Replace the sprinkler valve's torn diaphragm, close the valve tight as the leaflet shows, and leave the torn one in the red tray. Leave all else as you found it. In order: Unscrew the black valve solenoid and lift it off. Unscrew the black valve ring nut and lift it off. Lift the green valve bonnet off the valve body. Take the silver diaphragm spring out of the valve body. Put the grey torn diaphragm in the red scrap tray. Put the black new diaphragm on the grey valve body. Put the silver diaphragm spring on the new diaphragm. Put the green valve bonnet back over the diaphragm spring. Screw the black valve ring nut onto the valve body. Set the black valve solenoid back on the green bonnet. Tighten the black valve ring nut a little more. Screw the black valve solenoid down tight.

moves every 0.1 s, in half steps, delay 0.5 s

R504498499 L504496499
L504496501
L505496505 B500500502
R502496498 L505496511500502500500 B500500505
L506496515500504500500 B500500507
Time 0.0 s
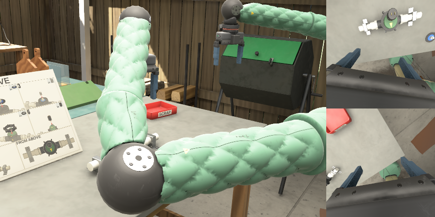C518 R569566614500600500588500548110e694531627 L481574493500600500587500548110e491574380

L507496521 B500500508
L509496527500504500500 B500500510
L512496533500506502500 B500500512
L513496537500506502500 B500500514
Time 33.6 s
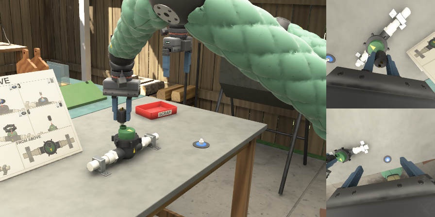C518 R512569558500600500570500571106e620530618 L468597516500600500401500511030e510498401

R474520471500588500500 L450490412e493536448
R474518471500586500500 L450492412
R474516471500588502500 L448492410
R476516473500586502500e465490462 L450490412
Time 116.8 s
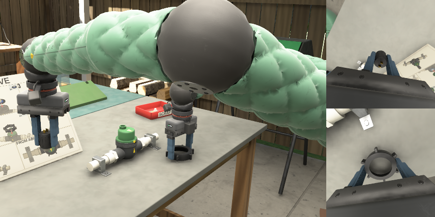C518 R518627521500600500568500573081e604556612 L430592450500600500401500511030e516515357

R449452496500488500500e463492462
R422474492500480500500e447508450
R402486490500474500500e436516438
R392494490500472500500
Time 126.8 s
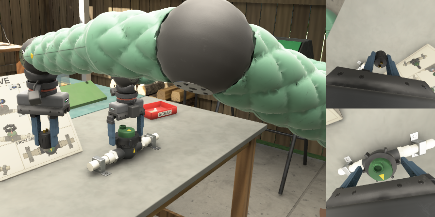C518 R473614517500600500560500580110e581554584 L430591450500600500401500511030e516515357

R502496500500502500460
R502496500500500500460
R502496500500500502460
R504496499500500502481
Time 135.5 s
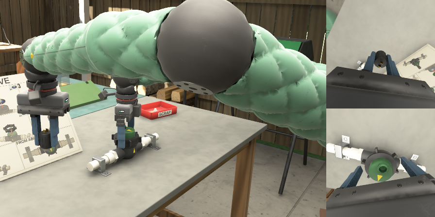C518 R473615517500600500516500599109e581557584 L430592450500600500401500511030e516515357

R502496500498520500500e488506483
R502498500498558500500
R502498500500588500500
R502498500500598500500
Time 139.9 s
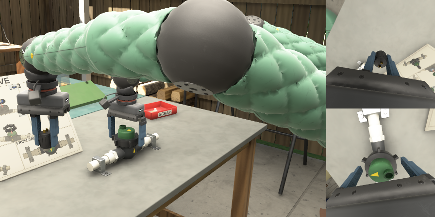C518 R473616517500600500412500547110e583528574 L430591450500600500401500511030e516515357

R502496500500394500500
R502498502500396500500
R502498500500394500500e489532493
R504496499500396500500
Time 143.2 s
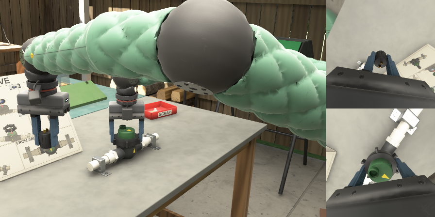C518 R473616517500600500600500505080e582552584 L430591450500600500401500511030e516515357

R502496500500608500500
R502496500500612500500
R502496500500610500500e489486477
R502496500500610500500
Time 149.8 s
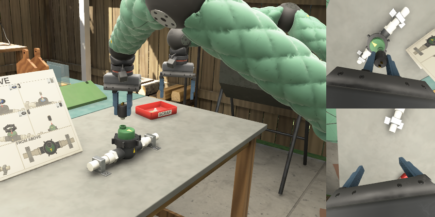C518 R515591565500600500401500511100e629516618 L470596519500600500401500511030e508500405

hold
hold
L502496500500542500500
L502496500500582500500e474544499
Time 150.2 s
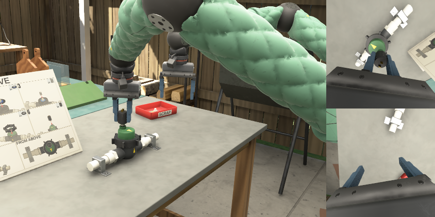C518 R515591565500600500401500511100e629516618 L470600519500600500401500511030e508501405

L502496500500598500500
L502496500500602500500
L502496500500604500500
L502496500500604500500e476546503
L502496500500604500500
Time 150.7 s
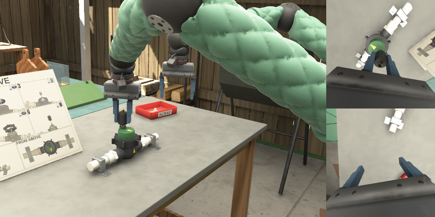C518 R515591565500600500401500511100e629516618 L470600519500600500403500524030e507502405

L502496500500606500500
L502496500500604500500e481538506
L502496500500602500500
L502496500500602500500
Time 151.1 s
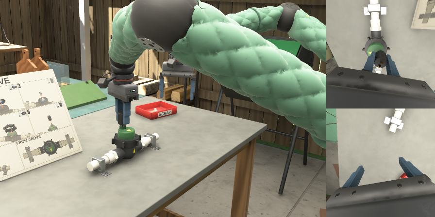C518 R515591565500600500401500511100e629516618 L470600519500600500454500589030e502512400

L502496500500604500500e483534510
L502496502500606500500
L502496500500602500500
L502496500500606500500e487532510
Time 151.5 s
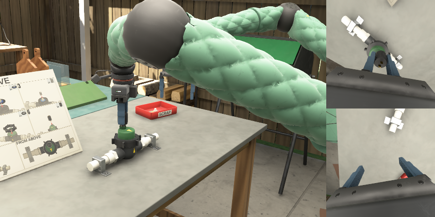C518 R515591565500600500401500511100e629516618 L470600519500600500521500598030e500517398

L502496500500604500500
L502496500500602500500
L502496502500602500500
L502496502500600500500e496502517
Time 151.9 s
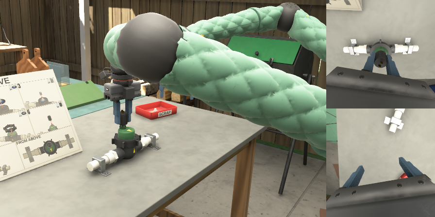C518 R515591565500600500401500511100e629516618 L470600519500600500583500555030e498522397

L502496500500600500500
L502496500500600500500
L502496500500600500500e496504517
L502496500500600500500e498496518
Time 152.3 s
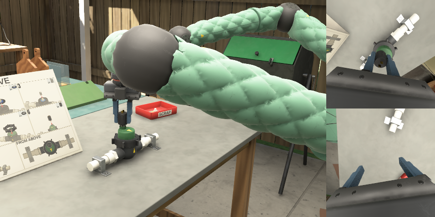C518 R515591565500600500401500511100e629516618 L470600519500600500596500472030e496527396

L504496499500604500500
L504496499500602500500
L504496499500598500500e496506517
L502496500500600500500e498496518
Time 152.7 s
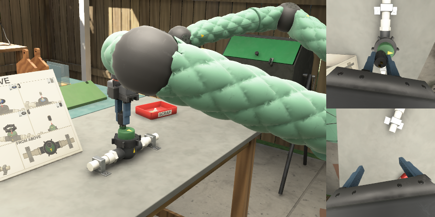C518 R515591565500600500401500511100e629516618 L470600519500600500551500414030e496527396

L502496500500604500500
L502496500500592500500e498496518
L502496500500578500500e503488520
L502496500500550500500
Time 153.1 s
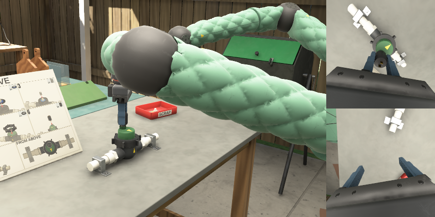C518 R515591565500600500401500511100e629516618 L470600519500600500478500403030e496527396

L502496500500520500500
hold
hold
L504496499500500500500
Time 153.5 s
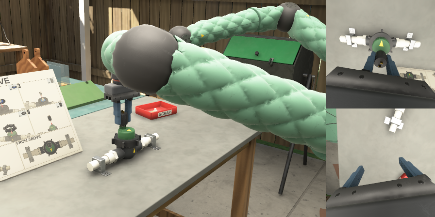C518 R515591565500600500401500511100e629516618 L470600519500600500424500436030e496526396

hold
hold
hold
hold
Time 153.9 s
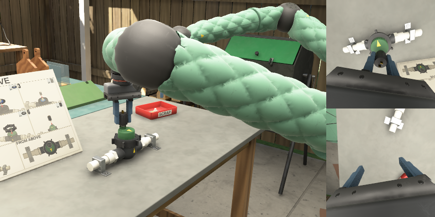C518 R515591565500600500401500511100e629516618 L470600519500600500411500455030e497524397

L504496499500500500500
hold
hold
hold
L504496499500500500515
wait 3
L502496502500486500500
L502496502500450500500
L502496500500416500500
L502496500500400500500
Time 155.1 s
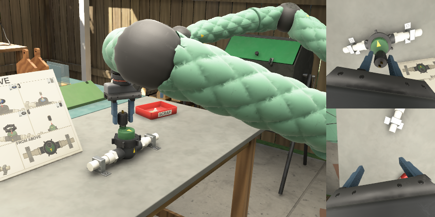C518 R515591565500600500401500511100e630516618 L470600519500600500411500455045e497524396

L502496500500396500500e503486522
L504496499500396500500
L504496499498398500500
L502496500498398500500
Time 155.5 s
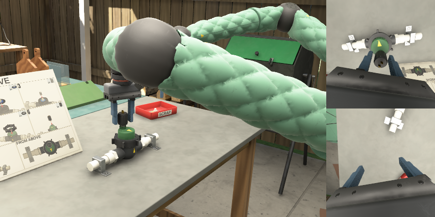C518 R515591565500600500401500511100e630516618 L470600519500600500419500441045e497523397

L502494502500398500500e505482526
L504496499500394500500
L504496499500396500500
L502496500498396500500
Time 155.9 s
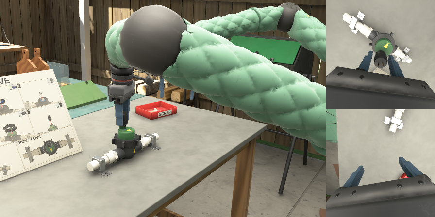C518 R515591565500600500401500511100e630516618 L470601519500600500493500400045e500516399

L502496500498398500500
L504496499500396502500
L504496499500394502500
L504496499500396500500
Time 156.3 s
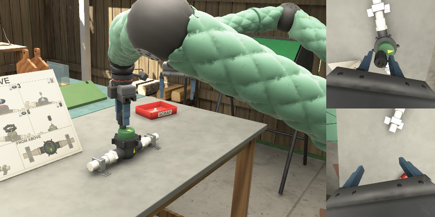C518 R515591565500600500401500511100e630516618 L470600519501600500565500424045e503510401

L502494502500396500500
L502496502500396500500
L502496500500394500500
L504496499500396500500e513478541
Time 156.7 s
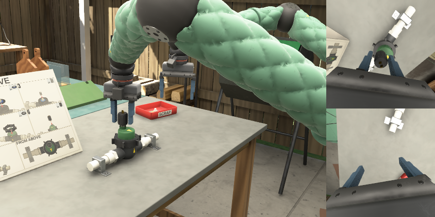C518 R515591565500600500401500511100e629516618 L470600519500600500600500491045e507501405

L504494499500398500500e504494530
L502496500500396500500e493508521
L502498500500400500500e485518512
L502498500500416500500e474534499
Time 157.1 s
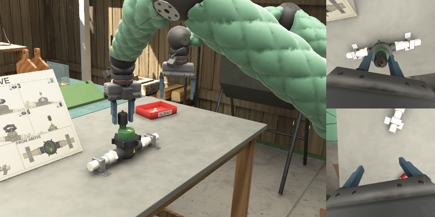C518 R515591565500600500401500511100e629516618 L470601519500600500576500565045e513493410

L504496499500438500500e467546492
L502496500500468500500
hold
hold
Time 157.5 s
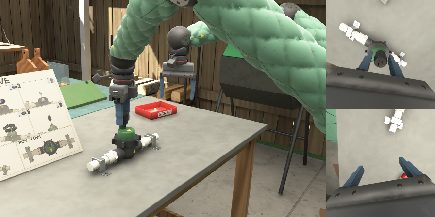C518 R515591565500600500401500511100e629516618 L470600519500600500519500598045e514490412

L504496501500500502471
L504496499
hold
hold
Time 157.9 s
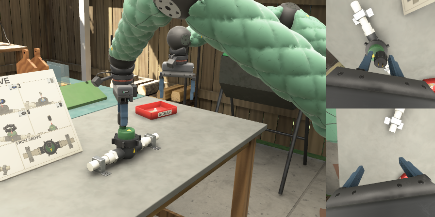C518 R515591565500600500401500511100e629516618 L470600519500600500472500596045e511495409

L502496500500514500500e478532505
L502496500500550500500
L502496500500584500500e465556490
L502496500500600500500
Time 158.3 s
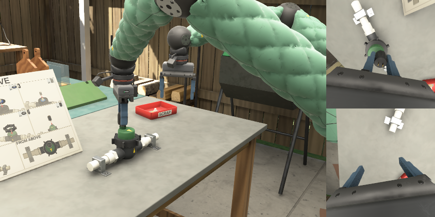C518 R515591565500600500401500511100e629516618 L470600519500600500472500596030e511495409

L502496500500604500500
L502496502500602500500
L502496502500606500500
L502496502500606500500
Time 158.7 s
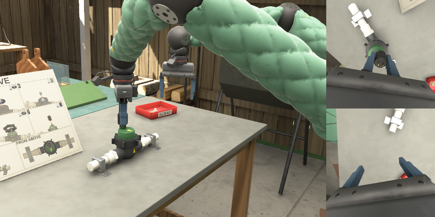C518 R515591565500600500401500511100e629516618 L470600519500600500488500599030e509498407

L502496500500602500500
L502496500500604500500e478544505
L502496500500604500500
L502496500500606500500
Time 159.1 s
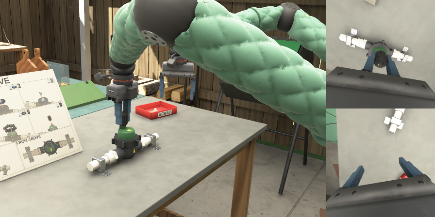C518 R515591565500600500401500511100e629516618 L470600519500600500567500574030e503509401

L502496500500606500500
L502496502500602500500e483536510
L502496502500602500500
L502496500500606500500
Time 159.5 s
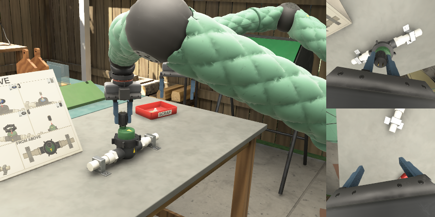C518 R515591565500600500401500511100e630516618 L470600519500600500600500505030e500516399

L502496500500604500500e485532510
L502496500500606500500
L502496500500604500500
L502496500500602500500
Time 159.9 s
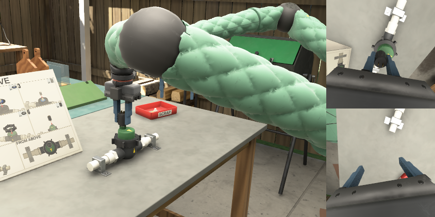C518 R515591565500600500401500511100e630516618 L470601519500600500581500441030e499520397

L502496500500600500500
L502496500500602500500
L502496500500598500500
L502496500500586500500e500490518
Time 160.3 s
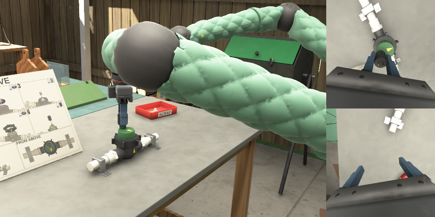C518 R515591565500600500401500511100e630516618 L470601519500600500505500400030e496526396

L502496500500564500500
L502496500500536500500
hold
hold
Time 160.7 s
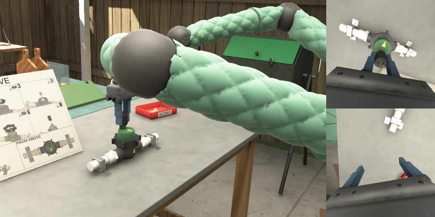C518 R515591565500600500401500511100e629516618 L470601519500600500443500418030e496528396

hold
L504496499500500500500
hold
hold
